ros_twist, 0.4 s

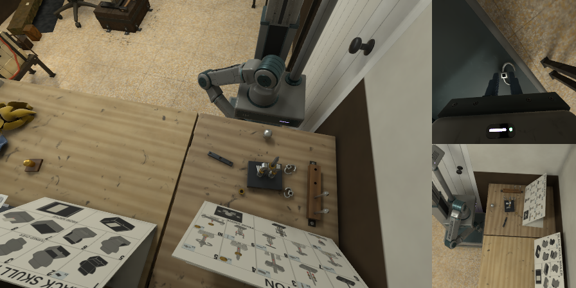R 188 -42 280, 6 9 -99, 81 -58 0, 22. Base. Camera 760 -78 1526, -40 -11 -91, -21 98 -2

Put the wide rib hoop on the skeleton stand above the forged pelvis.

twist: {linear: {x: -0.003, y: 0.000, z: -0.025}, angular: {x: 0.00, y: 0.00, z: 0.00}}
gripper: {position: 0.022}
cmd_vel: {linear: {x: 0.000, y: 0.000}, angular: {z: 0.000}}
